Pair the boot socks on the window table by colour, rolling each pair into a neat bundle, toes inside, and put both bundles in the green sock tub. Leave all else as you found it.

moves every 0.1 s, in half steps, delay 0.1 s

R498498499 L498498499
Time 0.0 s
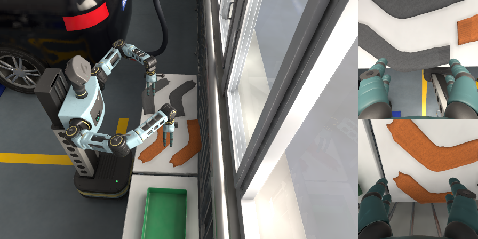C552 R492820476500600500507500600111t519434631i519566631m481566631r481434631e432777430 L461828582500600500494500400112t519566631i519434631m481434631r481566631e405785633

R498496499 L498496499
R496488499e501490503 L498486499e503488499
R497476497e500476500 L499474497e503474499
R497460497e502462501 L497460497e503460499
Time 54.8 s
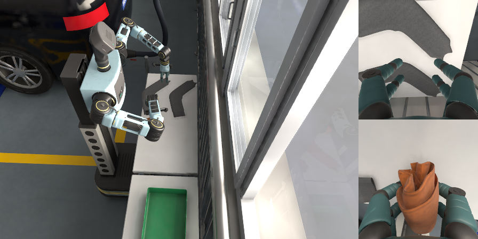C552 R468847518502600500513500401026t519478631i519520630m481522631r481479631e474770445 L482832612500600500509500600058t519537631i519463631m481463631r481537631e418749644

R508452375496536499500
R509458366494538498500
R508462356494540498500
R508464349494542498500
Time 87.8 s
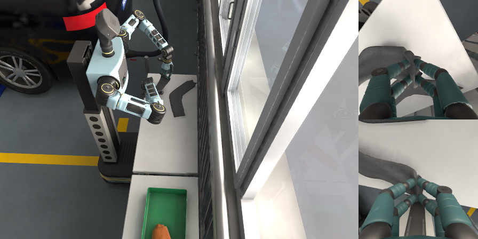C552 R460842554502600506517506402000t518489630i519504632m481505632r481490631e475772477 L485842627498600494565506576001t518498630i519480630m481483630r481500629e433751671

hold
hold
hold
hold
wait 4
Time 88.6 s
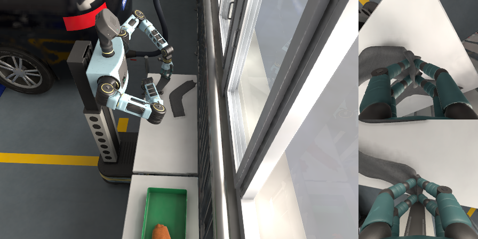C552 R460842554502600506517506402000t518490630i519504632m481506632r481491630e475772477 L485842627498600494565506576001t518498630i519480630m481483630r481500629e433751671

hold
Rr500522488
hold
hold
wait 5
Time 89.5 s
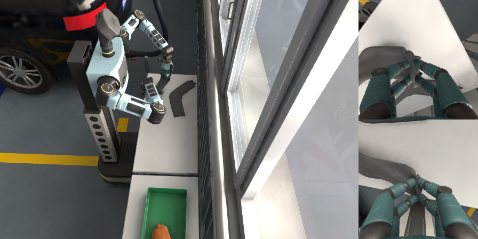C552 R460842554502600506517506402000t518489630i519503632m481506632r481491630e475772477 L485842627498600494565506576001t518498630i519480630m481483630r481500629e433751671

hold
hold
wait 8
R529482495504500499500 L524480497496502501500
R562466490509500497500 L550464495492504504500
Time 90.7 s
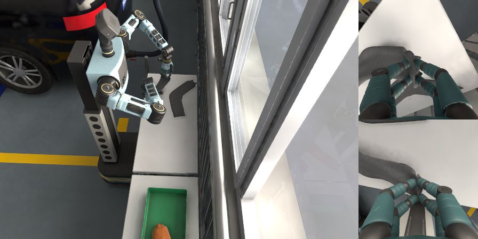C552 R460842554502600506517506402000t518490630i519504632m481506632r481491630e475772477 L485842627498600494565506575001t518498630i519480630m481483630r481500629e433751671

R592458487510498495500 L576456493491504503500
R605464485509498497500 L587462490491506503500e561488479
R601482486 L585482491494506500500
R588504488503498499500 L578504491499506497500
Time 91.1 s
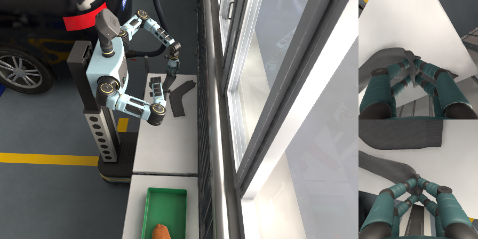C552 R479835553504599512518512402000t518490630i519504632m481506632r481491630e475766471 L501835626495599487568513572001t518497630i519480630m481483630r481500629e443749668

R573534489498498499500 L568534492503506497500
R564556491494498500500 L563556493506506495500
R561568492491498501500 L561568492508504496500
R561570492491498501500 L564568491508504494500
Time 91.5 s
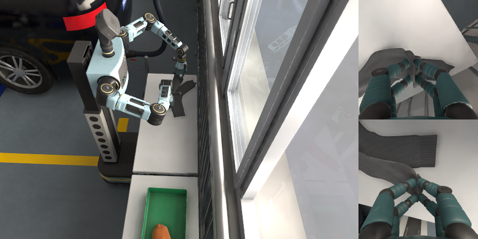C552 R492843551502600509519509402000t518490630i519504632m481506632r481491630e475768474 L513843626496599490570510570001t519497630i519480630m481483630r481500629e455752661

R566564491491500501500 L570564491510502495500
R570556491489500501500 L572558491513502493500
R564546491489500503500 L566546491513502493500
R554534494489500501500 L551530491513502492500
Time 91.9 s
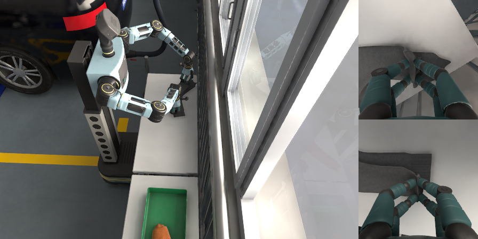C552 R504854550500600503519503402000t518490630i519504632m481506632r481491630e475772483 L526854625497600496572505569001t519498630i519480630m481483630r481500629e466759649

R533518496494500500500 L526504491514500490500
L501480490515500486500e504476501
L483462482518500483500
R496500499 L471456474522500478500
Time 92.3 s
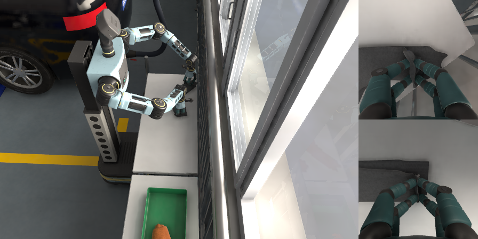C552 R509857550499600500519500402000t518490630i519504632m481506632r481491630e475773487 L529853623505600505572493569001t519498630i519480630m481483630r481500629e468756648

L457460463528500471500
L449470455532500466500
L445490447530500465500r500481488
L445512447526500471500
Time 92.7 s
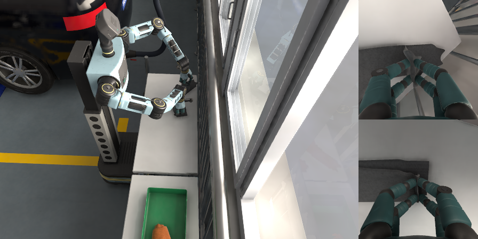C552 R509857550500600500519500402000t518490630i519504632m481506632r481491630e475773487 L522847616523595523568468566001t519498630i519481630m481483630r481500629e467751650

L449530450522500476500
L456536459517500480500
L471528474510500488500
hold
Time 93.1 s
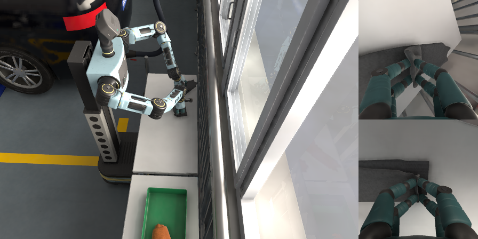C552 R509857550500600500519500402000t518490630i519504632m481506632r481491630e475773487 L515853609535588533563452561001t519498630i519481630m481483630r481500629e471756645

hold
L496500499
hold
R499498497t500513494i500475485m500475485r500520489 L497498497m500520491r500481488
R499490497t500499501i500493496m500492496r500505499 L490490491t500499497i500513495m500512495r500493494
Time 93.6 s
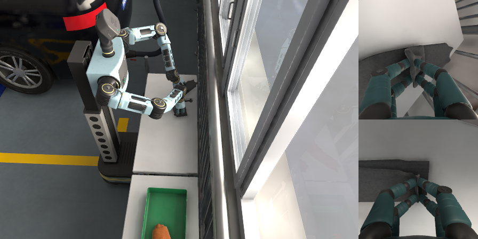C552 R509857550500600500519500402000t518490630i519504632m481506632r481491630e475773487 L514853609535588534563452561001t519498630i519481630m481483630r481500629e471757644

R499480497t500470506i500532505m500530505r500470506 L483480486497500503500t500520502i500497500m500495500r500516501
R498462499t501449502i500553502m500556500r500447502 L483462486489500513500t500530502i500485501m500483501r500533502
R495444494t501450499i500558499m500558498r500449500 L494446494481500521500t500534501i500481502m500479502r500535502
R487432475500506500500t500470495i500540494m500538494r500464495 L525448521475500526500t500521499i500486501m500485501r500524500
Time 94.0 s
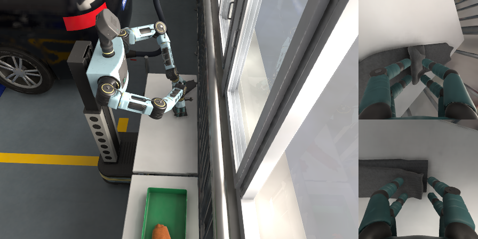C552 R509851550500600500519500402084t519445634i519546636m481549636r481451635e476770485 L512848607529591528566459563038t519526632i519471631m481472631r481525632e469753647

R473426447500512500500r500483496 L555464551474500529500t500510499r500510499
R456426408500522500500m500506498 L584484579471500531500
R439428376499530502500 L597500590471500531500
R428440356499536502500 L599518590473500527500
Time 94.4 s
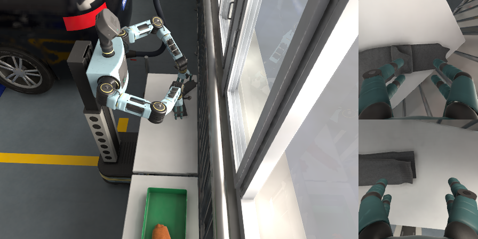C552 R503838536501600501508501400111t518434631i519565631m481566631r481434631e475763466 L524844618511599512571484568054t519535631i519465631m481465631r481535631e465751652

R424456350499538504500 L588532580476500524500
R425474352499538504500 L555528553483500515500
R426490355499538504500 L524514524
R426498357497538503500
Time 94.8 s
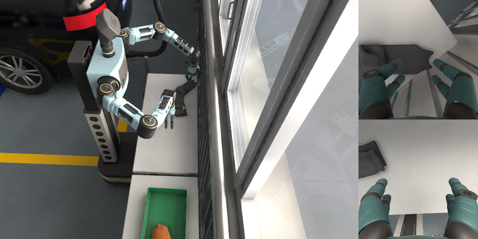C552 R491832510501600501485501401111t518434631i519566631m481566631r481434631e461759440 L535849629499600499572501569055t519535631i519465631m481465631r481535631e470758645

R426500361497536503500e382474402 L497498501
R436500377499532504500
R449502402499524504500
R469502440499516504500
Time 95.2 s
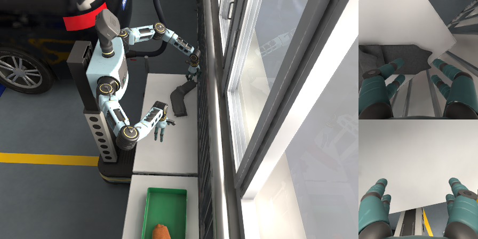C552 R480832488501600501465501406111t518434631i519566631m481566631r481434631e441754425 L535849629500600500572500569055t519535631i519465631m481465631r481535631e470758645

R484502472
hold
hold
hold
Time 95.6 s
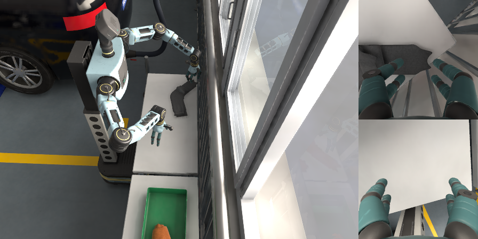C552 R478832484500600500462500407111t518434631i519566631m481566631r481434631e437754423 L535849629500600500572500569055t519535631i519465631m481465631r481535631e470758645

hold
hold
hold
L496498501
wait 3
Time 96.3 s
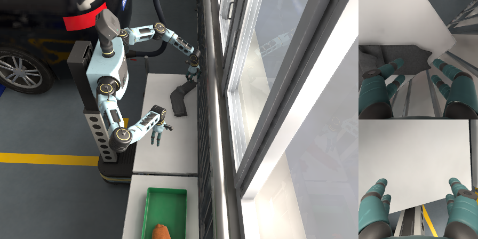C552 R478832484500600500462500407111t518434631i519566631m481566631r481434631e437754423 L535849629500600500572500569055t519535631i519465631m481465631r481535631e469758646

L496516499t500495500i500505500m500505500r500495500
L494534498
L492546499500498500500t500495500i500505500m500505500r500495500
L492546499t500495500i500505500m500505500r500495500
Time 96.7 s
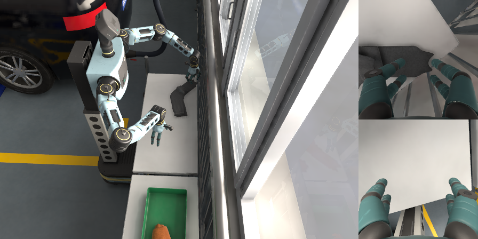C552 R478832484500600500462500407111t518434631i519566631m481566631r481434631e437754423 L535854629500600500572500570046t519531631i519469631m481469631r481531631e470760644

L494540498t500495500i500505500m500505500r500495500
L496530499t500495500i500505500m500505500r500495500
L498516499t500495500i500505500m500505500r500495500
Lt500496500i500505500m500505500r500495500
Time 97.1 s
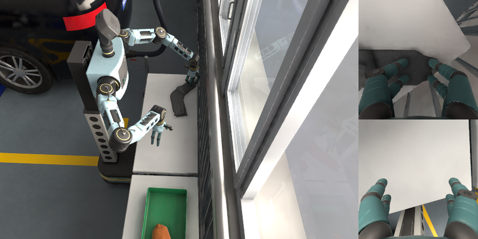C552 R478832484500600500462500407111t518434631i519566631m481566631r481434631e437754423 L534859629500600500571500570035t519525631i519474631m481474631r481526631e470764642

Lt500496500r500496500
Lt500496500i500505500m500505500r500496500
Lt500496500r500496500
Lt500496500i500504500m500504500r500496500
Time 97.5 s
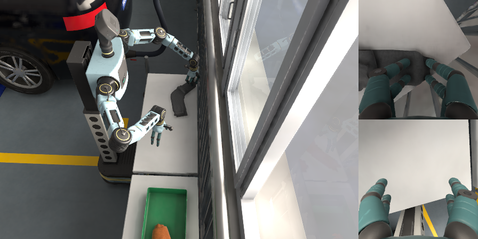C552 R478832484500600500462500407111t518434631i519566631m481566631r481434631e438754423 L534859629500600500571500570026t519520631i519478631m481478631r481521631e470764642

Lt500496500i500504500m500504500r500496500
Lt500496500i500504500m500504500r500496500
Lt500496500i500504500m500504500r500496500
Lt500496501i500504501m500504501r500496501
Lt500496501r500502501
Lt500496500i500504500m500504500
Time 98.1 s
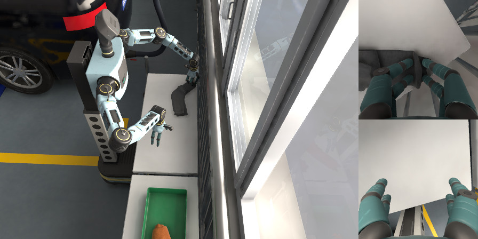C552 R478832484500600500462500407111t518434631i519566631m481566631r481434631e438754423 L534859629500600500571500570014t519514631i519484631m481483631r481515631e471764642

Lt500495500i500505500m500505500r500503500
L497508501t500495500i500505500m500505500
Lt500495500i500504500m500504500
Lt500495500i500504500m500504500
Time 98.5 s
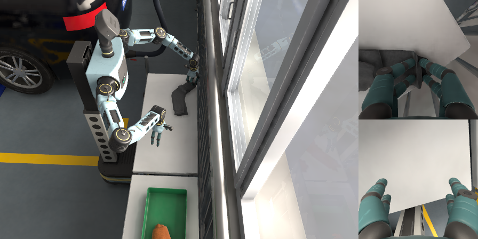C552 R478832484500600500462500407111t518434631i519566631m481566631r481434631e438754423 L534859629500600500571500570005t519509631i519488631m481488631r481517631e471764642

Lt500495500i500504500m500504500
L496506505t500499500i500502500m500504500
L483500528500490500500i500500499m500504500
L470488555501480498500t500500499m500504500
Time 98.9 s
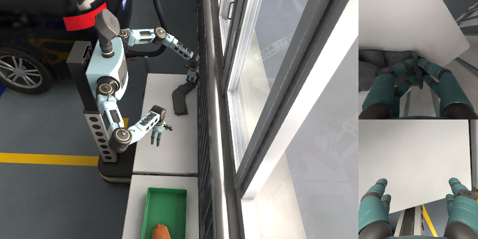C552 R478832484500600500462500407111t518434631i519566631m481566631r481434631e438754423 L534859629500600500571500570002t518506632i519488631m481492631r481518631e471764642

L465472558501478496500m500504500
L467456538504486495500m500504500e472460550
L472448508511492491500i500499500m500505500
L474444483519498487500t500498499i500503499m500502499r500497499
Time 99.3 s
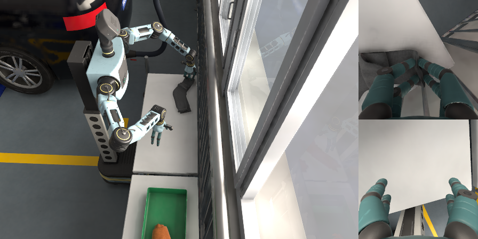C552 R478832484500600500462500407111t518434631i519566631m481566631r481434631e437754423 L528853638503600503563496578003t518506631i519487631m481497631r481518631e464757652

L468448463528500479500t500492496i500512495m500510494r500487495
L457454449531500474500t500486493i500521490m500517488r500479491
L451470443532500472500t500485492i500523488m500520487r500478490
L450486440529500476500
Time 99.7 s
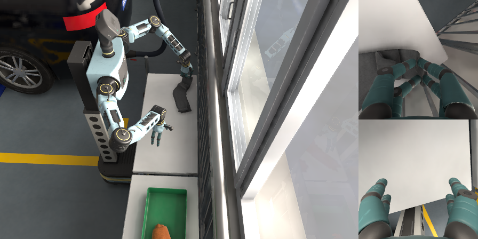C552 R478832484499600500462500407111t518434631i519566631m481566631r481434631e437754423 L522845630517596521560473575000t518506631i519489630m481499629r481515630e460751657

L451512443526500479500i500522489m500519488
L454534446521500481500
L460546454517500486500
L468546463512500489500
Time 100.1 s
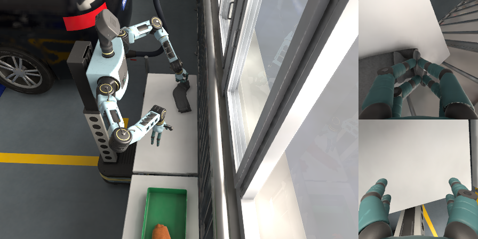C552 R478832484500600500462500407111t518434631i519566631m481566631r481434631e437754423 L515848621527590534556457570000t518506631i519489630m481499629r481515630e463752654

L478532476508500494500
L489514488503500497500
hold
hold
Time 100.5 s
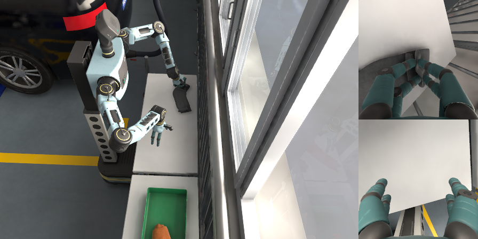C552 R478832484500600500462500407111t518434631i519566631m481566631r481434631e437754423 L512853617530587538555452568000t518506631i519489630m481499629r481515630e467757649

L497500501
hold
L492494493t500494496i500512494m500508494r500487494
L487484488497500503500t500514500i500492500m500484501r500506500
L486464485489500509500t500529501i500475501m500466502r500521501
L490448493479500519500t500528502i500471502m500463502r500525502
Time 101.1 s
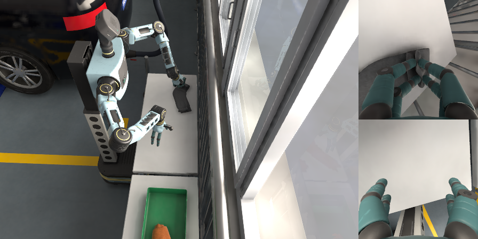C552 R478832484500600500462500407111t518434631i519566631m481566631r481434631e437754423 L511852616530588537555452568002t518508630i519489629m481497629r481514629e467757649

L503450509471500526500t500520500i500479501m500474501r500519501
L519464527463500532500m500488499r500509500
L533486542458500535500
L541502549455500536500m500499500r500501500
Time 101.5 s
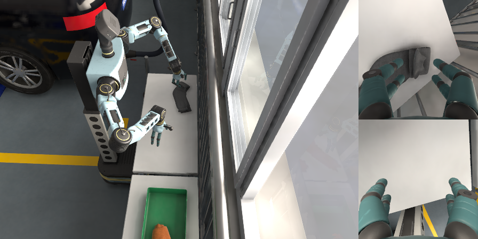C552 R478832484500600500462500407111t518434631i519566631m481566631r481434631e437754423 L512844618514597519561476575059t518537631i519463631m481462631r481538631e460751657

L541524549455500536500
L537538543461500532500
L523534526472500521500
L511518512
